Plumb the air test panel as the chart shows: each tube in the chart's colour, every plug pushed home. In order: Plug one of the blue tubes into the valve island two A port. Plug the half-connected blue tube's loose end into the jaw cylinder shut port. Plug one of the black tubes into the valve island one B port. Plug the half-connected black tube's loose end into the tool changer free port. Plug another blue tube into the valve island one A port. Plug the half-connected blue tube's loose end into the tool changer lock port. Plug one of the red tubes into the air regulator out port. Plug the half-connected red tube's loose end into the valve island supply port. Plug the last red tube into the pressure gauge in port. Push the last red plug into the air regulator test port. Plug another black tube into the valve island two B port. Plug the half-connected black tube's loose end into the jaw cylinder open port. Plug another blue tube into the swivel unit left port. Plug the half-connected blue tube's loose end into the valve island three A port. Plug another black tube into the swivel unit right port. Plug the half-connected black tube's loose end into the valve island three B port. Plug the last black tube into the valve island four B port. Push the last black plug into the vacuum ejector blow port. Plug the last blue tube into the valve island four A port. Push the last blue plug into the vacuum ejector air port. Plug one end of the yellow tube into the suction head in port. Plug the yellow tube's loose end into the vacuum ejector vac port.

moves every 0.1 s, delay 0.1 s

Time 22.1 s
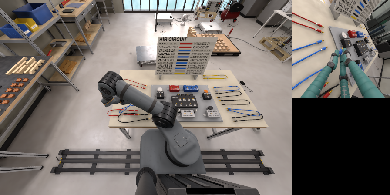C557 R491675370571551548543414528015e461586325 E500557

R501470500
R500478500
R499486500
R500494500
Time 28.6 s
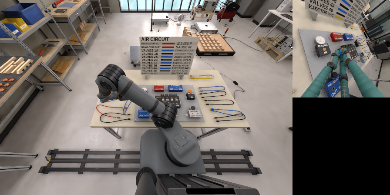C557 R491662370572551547543414527015e466574323 E500557

B500496500
B500497500
hold
hold
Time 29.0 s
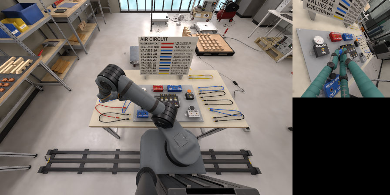C557 R491662370572551547543414527015e466574323 E500557

B500499500
B500496500
B500494500
B500493500
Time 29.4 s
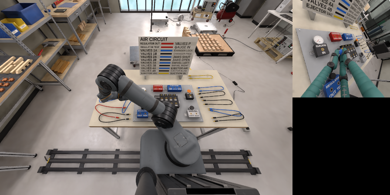C557 R491662370572550547542414527015e466574323 E500557

B500493500
B500492500
B500491501
B500490501
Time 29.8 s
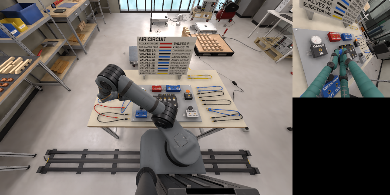C557 R491662370572550547542414527015e466574323 E500557

B500490500
B500490500
B500490500
B500490500
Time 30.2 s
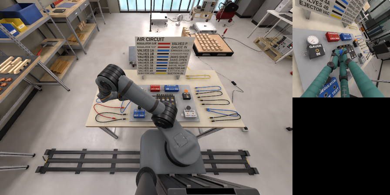C557 R491662370572550547543414527015e466574323 E500557

B500491500
B500492500
B500493500
B500494500
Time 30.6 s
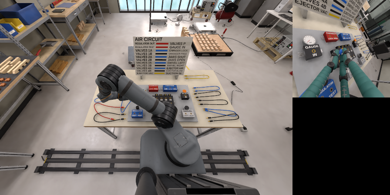C557 R491662370572550547543414527015e466574323 E500557

B500496500
B500497500
hold
hold
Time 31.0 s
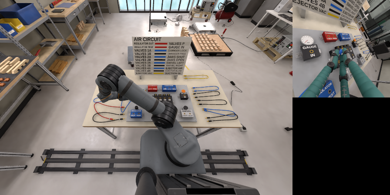C557 R491662370572550547543414527015e466574323 E500557

B500499500
B500496500
B500494500
B500494500
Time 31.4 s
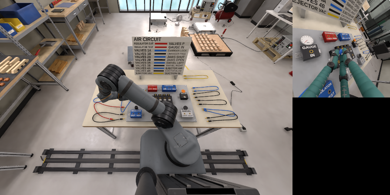C557 R491662370572550547542414527015e466574323 E500557

B500493500
B500491500
B500490500
B500490500
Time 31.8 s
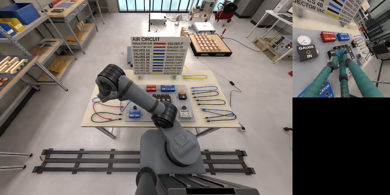C557 R491662370572550547542414527015e466574323 E500557

B500490500
B500490500
B500490500
B500491500
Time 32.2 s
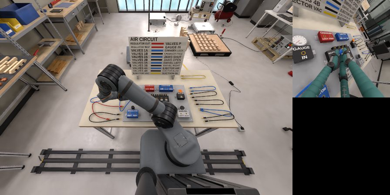C557 R491662370572550547543414527015e466574323 E500557

B499491500
B499492500
B501493500
B501495500
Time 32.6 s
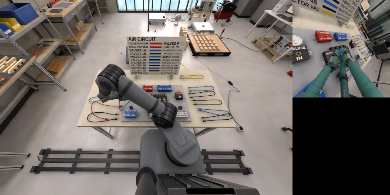C557 R491662370572550547543414527015e466574323 E500557

B499496500
B499497500
hold
hold
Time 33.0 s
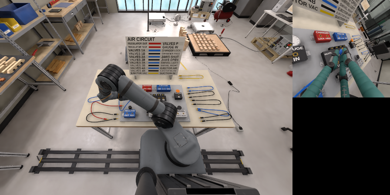C557 R491662370572550547543414527015e466574323 E500557

B500498500
B500496501
B500494501
B500493500
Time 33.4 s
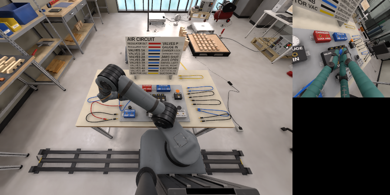C557 R491662370572550547542414527015e466574323 E500557

B500492500
B500492500
B500491500
B500490500
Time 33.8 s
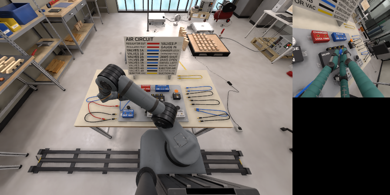C557 R491662370572550547543414527015e466574323 E500557

B500490500
B500490500
B500490500
B500491500
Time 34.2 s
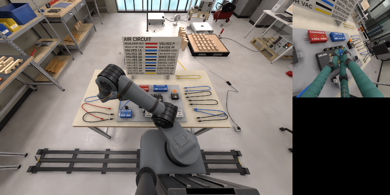C557 R491662370572550547543414527015e466574323 E500557

B500492500
B500492500
B500493500
B500495500
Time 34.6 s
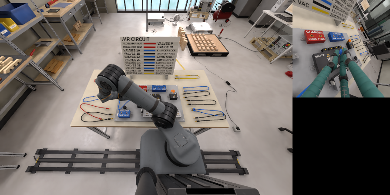C557 R491662370572550547543414527015e466574323 E500557

B500497500
hold
B500499500
B500498500
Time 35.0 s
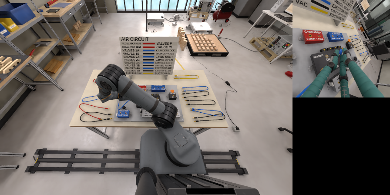C557 R491662370572550547543414527015e466574323 E500557

B500497500
B500496500
B500494500
B500493500
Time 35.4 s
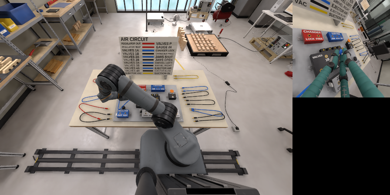C557 R491662370572550547543414527015e466574323 E500557

B500492500
B500491500
B499490500
B499490500
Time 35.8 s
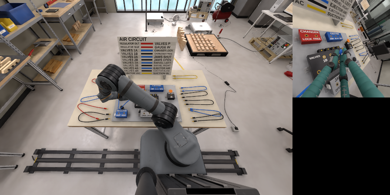C557 R491662370572550547543414527015e466574323 E500557

B500490500
B501490500
B500490500
B499490501
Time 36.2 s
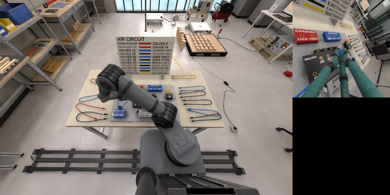C557 R491662370572550547543414527015e466574323 E500557

B500491501
B500493500
B500494499
B500495500
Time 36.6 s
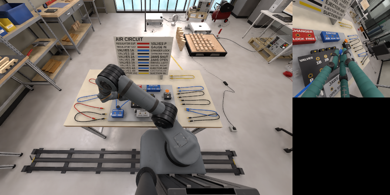C557 R491662370572551547543414527015e466574323 E500557

hold
B500499500
hold
B500498500
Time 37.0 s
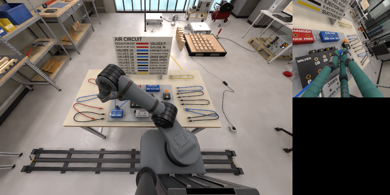C557 R491662370572551547543414527015e466574323 E500557

B500497500
B500495500
B500494500
B500492500
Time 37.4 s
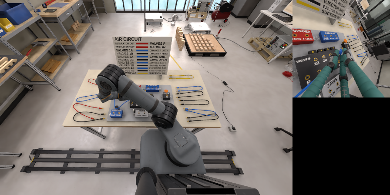C557 R491662370572550547543414527015e466574323 E500557

B500492500
B500491500
B500490500
B500490500
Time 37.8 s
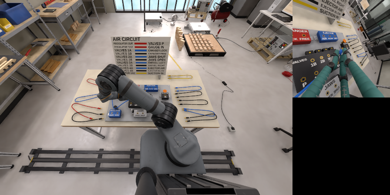C557 R491662370572550547543414527015e466574323 E500557

B500490500
B500490500
B500490500
B500491501
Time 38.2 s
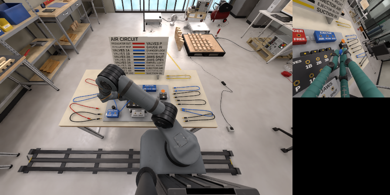C557 R491662370572550547543414527015e466574323 E500557

B500492501
B500493500
B500494500
B500496500
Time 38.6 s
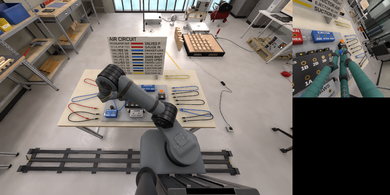C557 R491662370572550547543414527015e466574323 E500557

B500497500
hold
B500498500
B500496500
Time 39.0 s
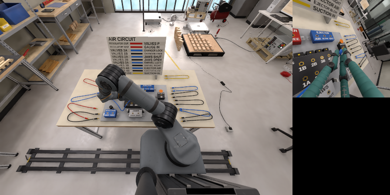C557 R491662370572550547543414527015e466574323 E500557

B499492500
B499488500
B500486500
B500485500
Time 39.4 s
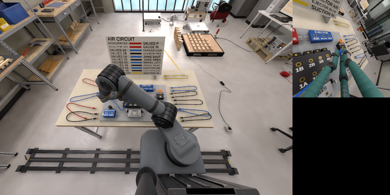C557 R491662370572550547542414527015e467574323 E500557

B500485500
B500486500
B500488500
B500491500
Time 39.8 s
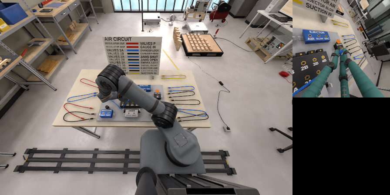C557 R491662370572551547543414527015e466574323 E500557

B500495500
hold
hold
hold
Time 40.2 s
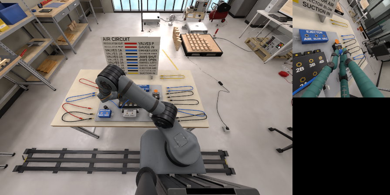C557 R491662370572551547543414527015e466574323 E500557

hold
hold
hold
R499499500501500502500
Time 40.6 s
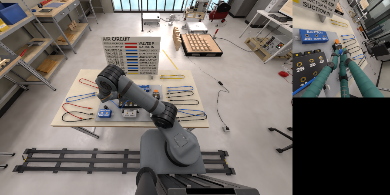C557 R491662370572550547543414527015e466574323 E500557

R499497499502501504500
R498494498503502508500
R497491498505503511500
R497488498507504514500
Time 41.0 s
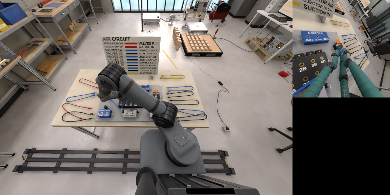C557 R490661369569554548548416524015e468571322 E500557

R496487497507504516500
R496488497507504517500
R496488497508504516500
R496488497508504516500
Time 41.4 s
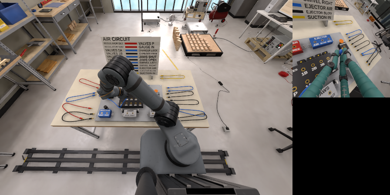C557 R488655368558564551568428513015e478561319 E500557

R495488497508504517500
R495488497507504517500
R496488497507504516500
R495490497506504516500
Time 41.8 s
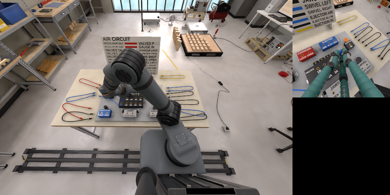C557 R486650367544570556585447501015e489552314 E500557

R494493497504504516500
R493498497501505516500
R492502497498505517500
R491506498495505517500
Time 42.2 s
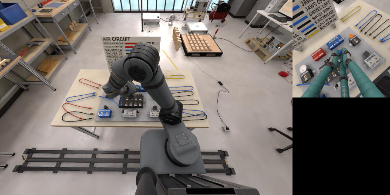C557 R483647365528577558596472491015e501546312 E500557

R491509497493504517500
R491510497492504517500
R491509497492504517500
R491509497492505517500
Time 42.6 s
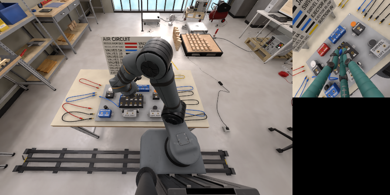C557 R480651364513586550599493487015e508544313 E500557

R490510497492504517500
R490510497492504518500
R491510496492504518500
R491510496492504518500
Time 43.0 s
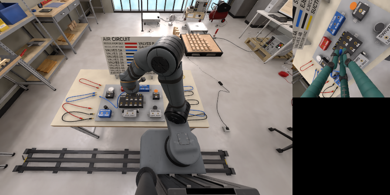C557 R475655363491592538596519478015e518544316 E500557

R490511496492504517500
R490511497493504517500
R491512497493504517500
R493515496493504516500
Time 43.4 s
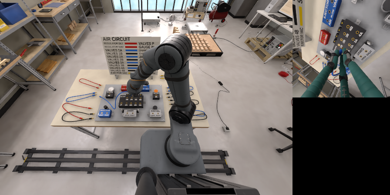C557 R471659362472591531588537470015e522545320 E500557

R494518496493503514500
R495524496495501510500
R495528498497501507500
R498528499
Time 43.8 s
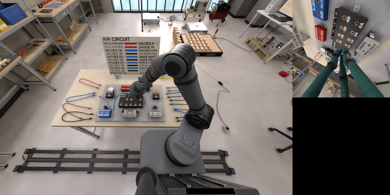C557 R468669360456587524577550461015e529559322 E500557

R501525499
R501518500
R500512500
hold
